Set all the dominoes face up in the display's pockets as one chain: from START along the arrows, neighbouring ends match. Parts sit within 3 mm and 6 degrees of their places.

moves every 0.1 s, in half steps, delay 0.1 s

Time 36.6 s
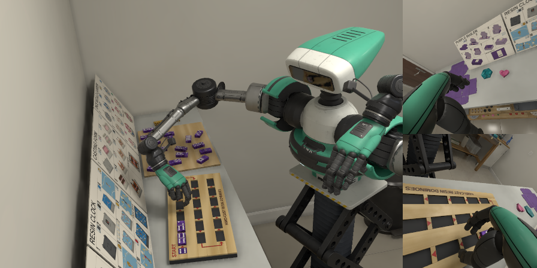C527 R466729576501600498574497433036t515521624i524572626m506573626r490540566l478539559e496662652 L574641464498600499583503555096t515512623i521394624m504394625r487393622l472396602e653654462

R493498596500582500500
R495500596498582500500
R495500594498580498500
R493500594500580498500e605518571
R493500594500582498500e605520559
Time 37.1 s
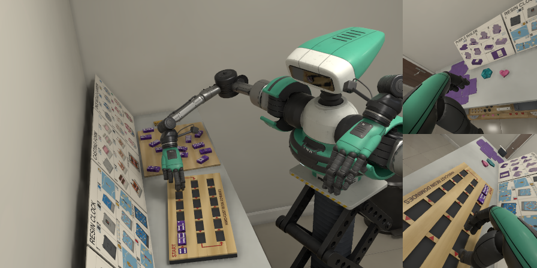C527 R465728601500600496511497401036t515521624i524572626m506573626r490540566l478539559e519665680 L574641464498600499583503555096t515512623i521394624m504394625r487393622l472396602e653654462

R493502594500582500500e606518549
R493500594500582500500e598508537
R493500594502582498500e587498526
R493500594502582498500e579490520
R494500592500580500500e571488513
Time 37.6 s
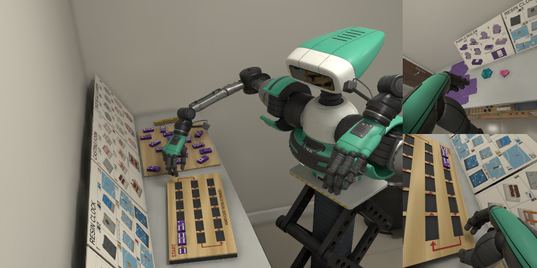C527 R463728626498600497441497419036t515521624i524572626m506573626r490540566l478539559e545668692 L574641464498600499583503555096t515512623i521394624m504394625r487393622l472396602e653654462

R494500584500572500500e560494509
R495500572500562498500
R495500556502550498500
R496502542502536500500
R497500526502522500500
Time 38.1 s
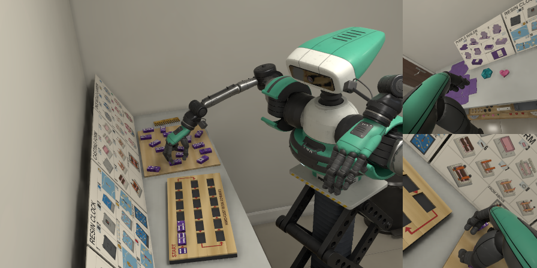C527 R462728646497600498406497467036t515521624i524572626m506573626r490540566l478539559e559667694 L574641464498600499583503555096t515512623i521394624m504394625r487393622l472396602e653654462

R497500514500514500500
R500500506
hold
hold
hold
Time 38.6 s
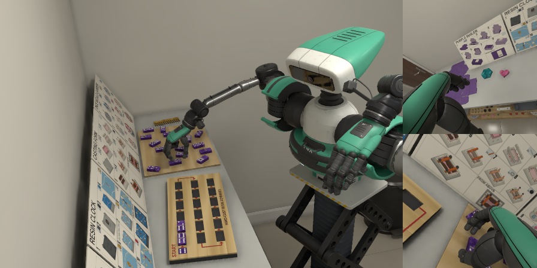C527 R461729650497600499402497478036t515521624i524572626m506573626r490540566l478539559e560667694 L574641464498600499583503555096t515512623i521394624m504394625r487393622l472396602e653654462

B500499500
B498494500
B495486500
B491479500
B489472500
B487466500
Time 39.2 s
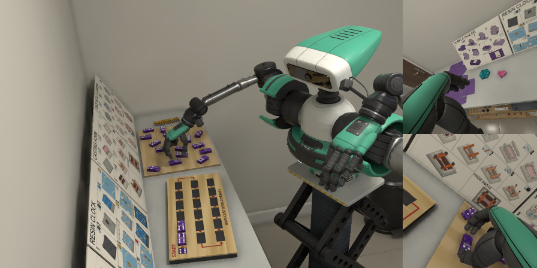C527 R460728656497600499403497478036t515521624i524572626m506573626r490540566l478539559e559667700 L573642470498600499583503555096t515512623i521394624m504394625r487393622l472396602e652654467

B485461500
B483458500
B483456500
B482454501
B482453501
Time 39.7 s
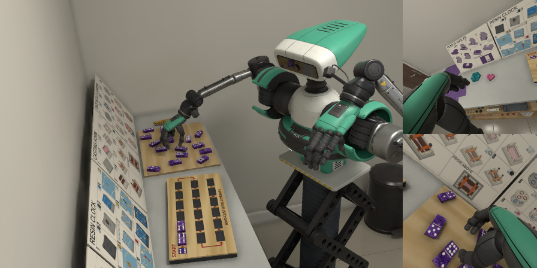C527 R455728678497600499403497478036t515521624i524572626m506573626r490540566l478539559e555667720 L568641492498600499583503555096t515512623i521394624m504394625r487393622l472396602e647654488

B482454500
B484457499
B485461500
B487465500
B488471500
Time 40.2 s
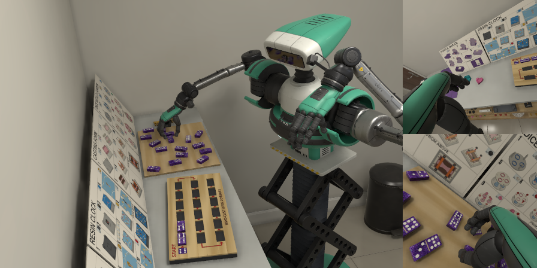C527 R450729702497600499403497478036t515521624i524572626m506573626r490540566l478539559e549667744 L563641516498600498583503555096t515512623i521394624m504394625r487393622l472396602e642654512

B491478500
B494485500
B497492500
hold
hold
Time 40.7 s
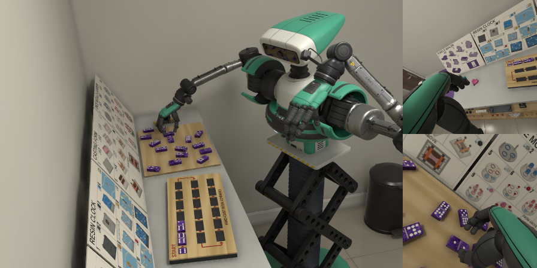C527 R448729711497600499403497478036t515521624i524572626m506573626r490540566l478539559e547667755 L561641525498600498583503555096t515512623i521394624m504394625r487393622l472396602e640654523

hold
hold
hold
R500512506
R502524508500502500500
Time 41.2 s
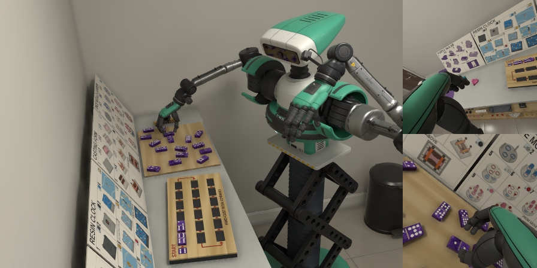C527 R448729710497600499403496478036t515521624i524572626m506573626r490540566l478539559e547667755 L561641525498600499583503555096t515512623i521394624m504394625r487393622l472396602e640654523

R504532508
R502532506
R502530504
R500526502
R500518500
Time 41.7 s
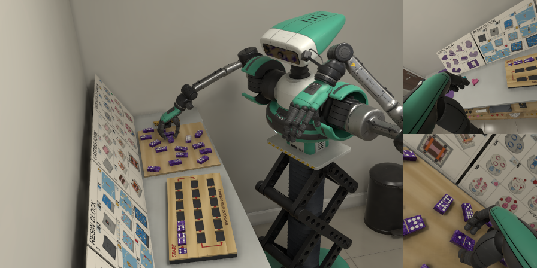C527 R449736712497600499402497479036t515521624i524572626m506573626r490540566l478539559e546667755 L561641524498600499583503555096t515512623i521394624m504394625r487393622l472396602e640654523

R500510500
hold
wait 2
Rt500505500i500494500m500494500
Rt500510500
R500498498t500505500i500493500m500494500
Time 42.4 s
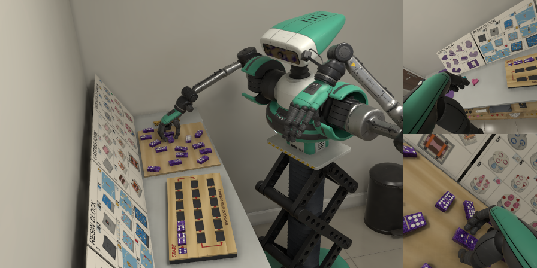C527 R448738712497600499402497479034t515522624i524571626m506572626r490540566l478539559e546667755 L561641524498600499583503555096t515512623i521394624m504394625r487393622l472396602e640654523

Rt500504500i500494500m500494500
Rt500504499i499496499m500496499
Rt501517495i499493497m500493496r500501498l501500498
Rt503527491i498489496m499490495r500500497
Rt502524492i499490497l501500497
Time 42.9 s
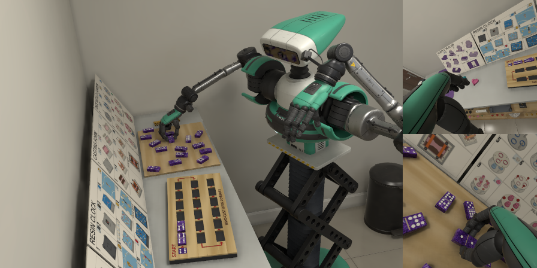C527 R448738712497600499402497479022t515528624i524565625m506565625r490540566l479539559e546667755 L561641524498600499583503555096t515512623i521394624m504394625r487393622l472396602e640654523

R500490500t502524492i498488497m499489496r500500497
R500474500t502523492m500489496r500500497l500500498e510504500
R498464492t502522493r500500497l500500498
R493464478t502520493i499489496m500490496r500500497l500500498
R486468455t502519494i499490497m500491497l500501498
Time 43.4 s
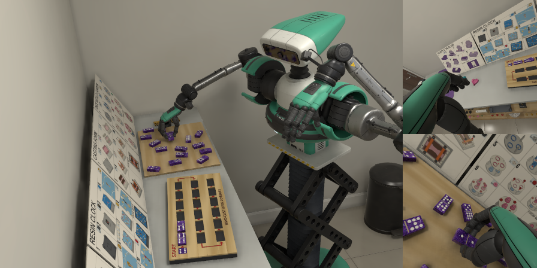C527 R448734711497600499402496479020t515529624i523565626m506565625r490540561l479540555e547667755 L561642524498600499583503555096t515512623i521394624m504394625r487393622l472396602e640654523

R481470431500502500500t502518494i499491497m500492497r500501497l500501498
R479478407t502517495l500501498
R479488389502504500500i499492498l500501498
R484496377t502516495r499501499
R492498373502504500500m499492497l500501499
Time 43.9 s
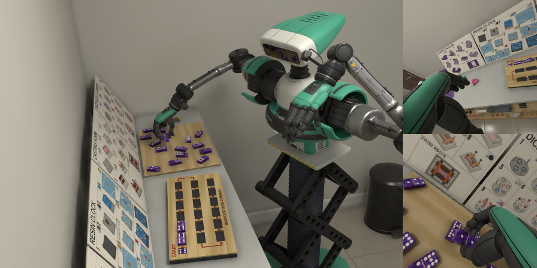C527 R444728692497600499402497480021t515529624i524565625m507565625r490541557l478541552e532667753 L561641524498600499583503555096t515512623i521394624m504394625r487393622l472396602e640654523

R500498374502504500500
R508500374502504502500m499493497r500501499
R518500375502504502500
R528498377504504502500
R540498380504504502500e406488411
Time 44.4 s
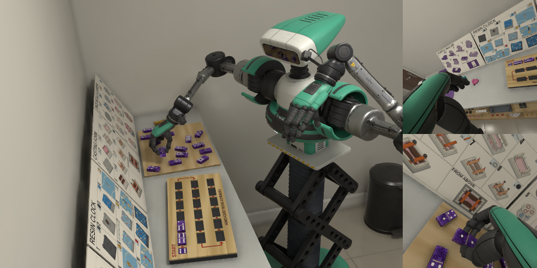C527 R444728660496600501401496484021t515529624i524565626m506565625r490542556l478542551e505665740 L561641524498600499583503555096t515512623i521394624m504394625r487393622l472396602e640654523

R550498382504502502500
R557498389504502504500t501517494i498491497m500492497r500501500
R567500393504504502500
R575498400504504502500e444494381
R583498406504504502500t502520494i499490497m500491497e454492376
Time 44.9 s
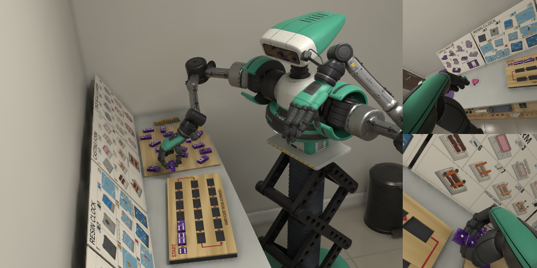C527 R457728630494600504401494487021t515529624i523565625m506565625r490543556l478542551e484663715 L561641524498600499583503555096t515512623i521394624m504394625r487393622l472396602e640654523

R590498410504504502500t502522493i499489497m500490496e464496372
R596502417506504502500i499488496e476508367
R594500426506502502500e490512373
R587506438504502502500t502521493i498489497e499512390
R572512453502502502500e506514408
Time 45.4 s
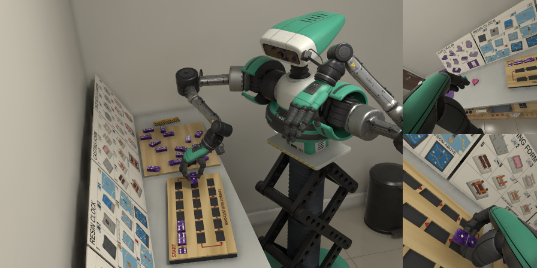C527 R480728607492599508401493490020t515529624i524564625m507565625r490543556l478542551e476663682 L561641524498600499583503555096t515512623i521394624m504394625r487393622l472396602e640654523

R556516467502502502500e510508426
R539516478t502520494e509496448
R523514487502500500500e508492464
R510510494t502519494i499490497m499491497e505494480
R504508498e502498492
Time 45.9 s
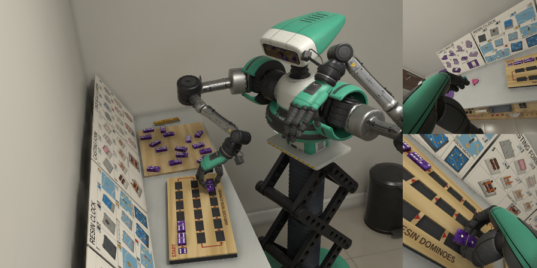C527 R494731599491599510401492492020t515529624i523565625m507565625r490543556l478542551e478664665 L561641524498600499583503555096t515512623i521394624m504394625r487393622l472396602e640654523

Rt502518494
Ri499491497m500492497
hold
hold
R502502498496500502500
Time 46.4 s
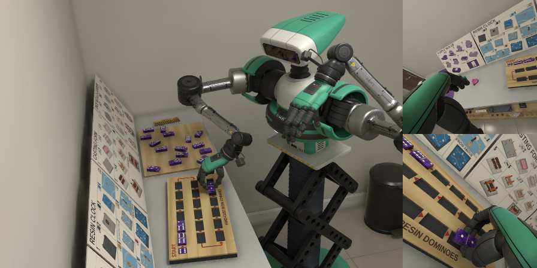C527 R494733599491599510401492491021t515529624i524565625m506565625r490543556l478542551e479664664 L561642524498600499583503555096t515512623i521394624m504394625r487393622l472396602e640654523

R504504498494500502500
R506506498494500502500
R502506500
R502506500t502519494i499490497m499491497
R500506500
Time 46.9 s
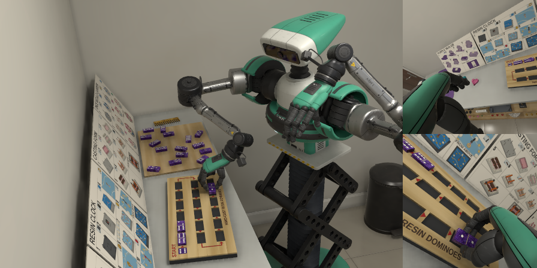C527 R495734598490599507401490492021t515529624i524565625m506565625r490543556l478542551e479665664 L561641524498600499583503555096t515512623i521394624m504394625r487393622l472396602e640654523

R502506498
R502504498498500500500
R500502500494500498500
R498502504488500493500
R498504504484500491500
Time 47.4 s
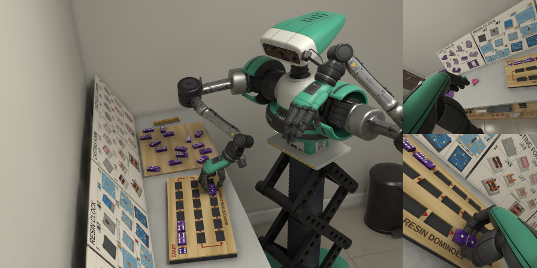C527 R495735598490599505401491492020t515529624i524565625m506565626r490543556l478542551e479666664 L561642524498600499583503555096t515512623i521394624m504394625r487393622l472396602e640654523

R498504504484500491500
Rt504518494
R500504502
hold
hold
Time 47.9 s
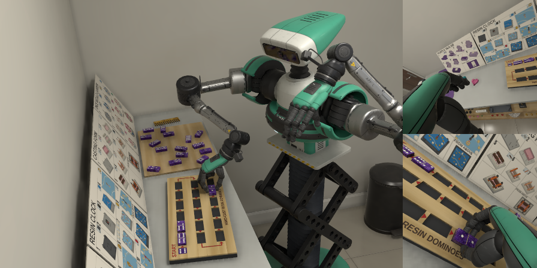C527 R495735598496600496400495493020t515529624i524565625m506565626r490543556l478542551e477667671 L561641525498600499583503555096t515512623i521394624m504394625r487393622l472396602e640654523

R500502500t502514496i498492498m500493497
R500500500t501505499i499497499m500497499
Rt500499500i500501500m500501500
Rt500499500m500501500
Rt500498500i501502500m500502500
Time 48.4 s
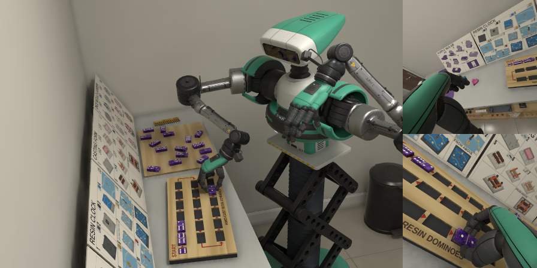C527 R495735598496600496400495493022t515528624i524566625m506566626r490543556l478542551e477667671 L561642524498600499583503555096t515512623i521394624m504394625r487393622l472396602e640654523

Rt500497500i500502500m500502500
R500498500t500494500i500505500m500506500r500499501l500499501
R500492500t500493501m500505500r500498504l500500503
R500478500t500494501m500503500r500499503l500499504
R498466502500498500500t500498501r500499507l501497504
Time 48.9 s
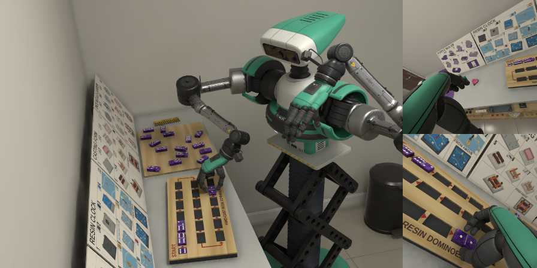C527 R495735598495600496400495493033t515523624i524571626m506572626r490542558l478541552e477667671 L561642524498600499583503555096t515512623i521394624m504394625r487393622l472396602e640654523

R488466509500494500500r500499505l501498504
R471476519500490500500t500501500i499500500r500499505l501499504e494474548
R450488534500482498500e496478580
R434496549500474498500r500500502e503482610
R417498566500468498500l500500501e515486645
